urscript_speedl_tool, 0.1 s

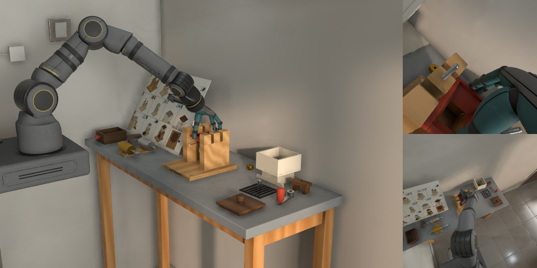R 12 492 1693, -1 100 4, 81 -1 58, 81, tips 12 -8 104, 18 87 105, 3 86 105. Base. Camera 610, 0 28 96, 100 1 0

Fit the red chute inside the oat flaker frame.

speedl(in_tool([-0.007, 0.003, 0.057, 0.03, 0.15, 0.01]), a=5)
rq_move(44)
set_thumb([0.000, 0.000, 0.000])
set_index([0.000, 0.000, 0.000])
set_middle([0.000, 0.000, 0.000])
set_base([0.000, 0.000, 0.00])
